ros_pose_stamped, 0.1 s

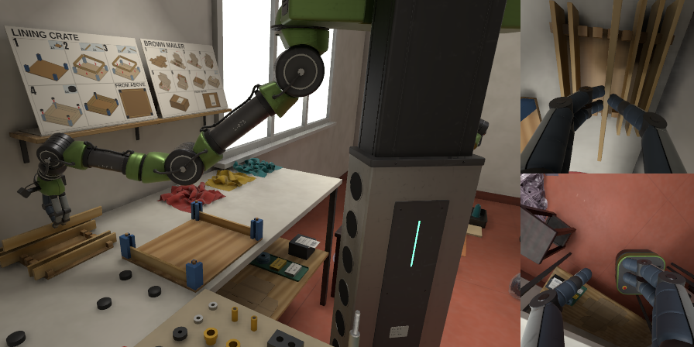R 338 -445 146, 0 0 -100, -100 -9 0, 44, tips 0 -31 146, 12 30 146, -12 30 146. L 193 902 102, -1 -1 -100, 62 78 -2, 1, tips 0 9 144, 12 -10 146, -12 -10 146. Base. Camera -772 428 553, 94 -13 -31, -13 -99 2
right_pose: {position: {x: 0.3377, y: -0.4451, z: 0.1460}, orientation: {x: 0.737, y: -0.675, z: 0.002, w: 0.001}}
right_gripper: {position: 0.0436}
right_thumb: {thumb_x: 0.0000, thumb_y: -0.0309, thumb_z: 0.1456}
right_index: {index_x: 0.0115, index_y: 0.0298, index_z: 0.1464}
right_middle: {middle_x: -0.0115, middle_y: 0.0298, middle_z: 0.1464}
left_pose: {position: {x: 0.1929, y: 0.9021, z: 0.1016}, orientation: {x: -0.330, y: -0.944, z: 0.007, w: 0.004}}
left_gripper: {position: 0.0015}
left_thumb: {thumb_x: 0.0000, thumb_y: 0.0086, thumb_z: 0.1437}
left_index: {index_x: 0.0115, index_y: -0.0098, index_z: 0.1461}
left_middle: {middle_x: -0.0115, middle_y: -0.0101, middle_z: 0.1461}
base: {forward: 0.0000, left: 0.0000, turn_left: 0.000}

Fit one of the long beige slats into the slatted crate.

right_pose: {position: {x: 0.3376, y: -0.4450, z: 0.1460}, orientation: {x: 0.737, y: -0.675, z: 0.001, w: 0.000}}
right_gripper: {position: 0.0441}
right_thumb: {thumb_x: 0.0000, thumb_y: -0.0311, thumb_z: 0.1459}
right_index: {index_x: 0.0115, index_y: 0.0304, index_z: 0.1469}
right_middle: {middle_x: -0.0115, middle_y: 0.0304, middle_z: 0.1469}
left_pose: {position: {x: 0.1920, y: 0.8534, z: 0.1264}, orientation: {x: -0.329, y: -0.944, z: 0.012, w: 0.002}}
left_gripper: {position: 0.0000}
left_thumb: {thumb_x: 0.0000, thumb_y: -0.0167, thumb_z: 0.1284}
left_index: {index_x: 0.0115, index_y: 0.0123, index_z: 0.1351}
left_middle: {middle_x: -0.0115, middle_y: 0.0120, middle_z: 0.1349}
base: {forward: -0.0001, left: 0.0001, turn_left: 0.000}
